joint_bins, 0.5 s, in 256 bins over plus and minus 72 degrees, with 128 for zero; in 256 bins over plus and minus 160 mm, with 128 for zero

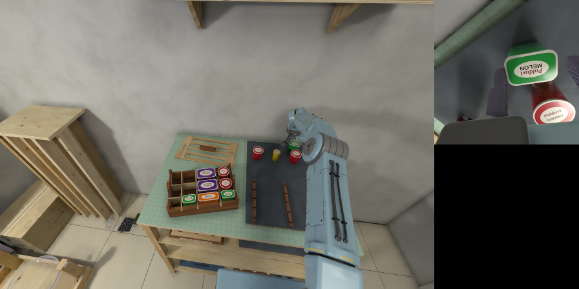R joints 12 72 17 42 -42 64 8, 812 -92 73, 24 -9 -97, -36 -93 0, 63. Torso joints 546. Camera 22 196 739, 73 10 -68, 13 -99 0

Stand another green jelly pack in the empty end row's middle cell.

128 126 128 128 128 130 127 171 128
